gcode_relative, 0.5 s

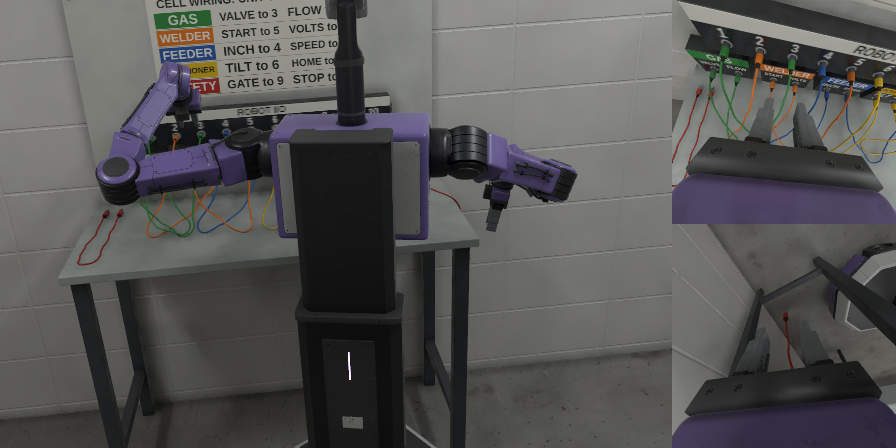R 547 -337 732, 0 21 -98, -100 4 0, 44. L 388 503 1107, 69 16 -71, 24 -97 0, 30. Base. Camera -1446 -211 1628, 90 16 -41, 15 -99 -6

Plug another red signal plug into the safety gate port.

T1 G91 G1 X-12.5 Y6.7 Z-52.2 A16.0 B-1.3 C-10.9 S40.6
